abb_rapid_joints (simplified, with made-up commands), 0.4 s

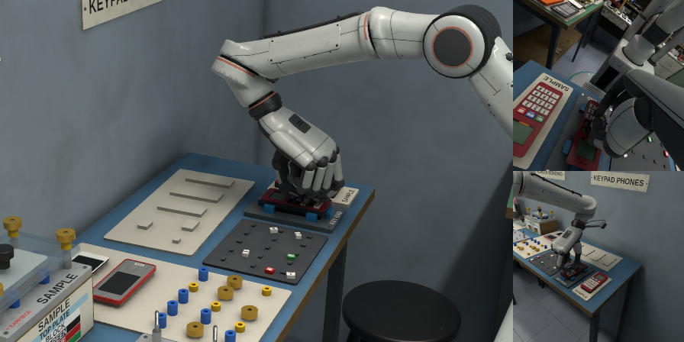R joints 4 42 69 -57 134 127, 591 -87 35, 1 -8 -100, -100 -4 0, 0, tips 25 53 154, 26 79 158, 9 63 91, -14 60 81, -31 59 74. Torso joints 425. Base. Camera 41 1292 705, 40 -83 -38, -89 -45 5
MoveAbsJ [3.5,41.6,69.2,-56.8,133.6,126.5], v10, fine, tool0;
g_MoveTo 0.0;
Set_thumb [24.9,53.4,154.3];
Set_index [26.0,78.8,157.6];
Set_middle [9.3,63.0,91.4];
Set_ring [-13.9,60.1,81.2];
Set_little [-31.0,59.0,73.8];
Set_torso [425.0];
Set_base [0.0,0.0,0.0];

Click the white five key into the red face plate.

MoveAbsJ [4.6,41.9,68.7,-55.0,133.7,124.3], v20, fine, tool0;
Set_thumb [25.7,57.8,152.1];
Set_index [26.6,75.1,155.8];
Set_middle [9.3,62.8,91.1];
Set_ring [-14.0,60.3,81.0];
Set_little [-30.6,59.0,73.8];
Set_base [0.1,-0.1,0.0];
